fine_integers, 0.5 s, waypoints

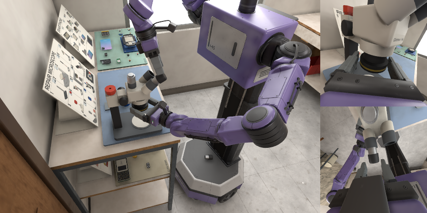R 426 -4 1166, -23 22 -95, -43 -90 -10, 43. L 497 -53 970, 43 -90 0, -90 -43 0, 82. Base. Camera 739 575 1607, -34 -63 -70, -88 48 0
42590,-422,116636,-28798,6328,4109,4277,49677,-5276,96965,15267,-9643,15275,8216,0,0,0

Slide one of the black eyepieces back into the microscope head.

42063,-134,114636,-28785,6355,4113,4677,49613,-5306,96936,15286,-9630,15300,8148,-3,1,2
